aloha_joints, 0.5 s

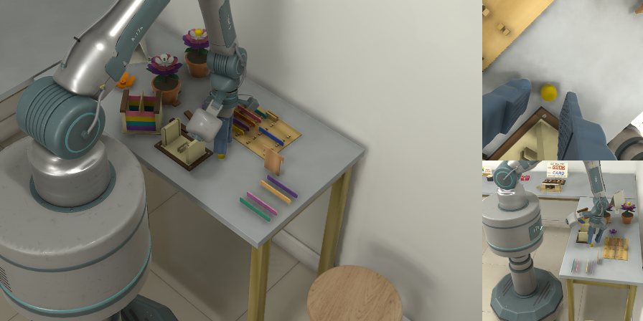R joints -15 54 113 -13 26 -104, 454 89 688, -16 -15 -98, -72 -66 22, 35. Torso joints 151. Camera -303 -1030 2058, 41 56 -72, 82 -57 3
[-0.265, 0.936, 1.964, -0.235, 0.449, -1.821, 0.39, 0.151]

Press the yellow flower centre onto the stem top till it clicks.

[-0.267, 0.978, 1.951, -0.253, 0.416, -1.812, 0.27, 0.151]
